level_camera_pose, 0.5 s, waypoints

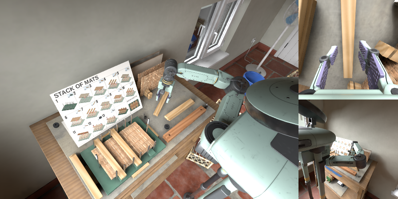R 175 832 731, 0 100 0, -92 0 39, 50. Base. Camera 891, 8 76 65, 99 -11 0
R544708433500600500408500539050 B500500500

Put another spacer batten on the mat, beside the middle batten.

R544714433500600500408500539010
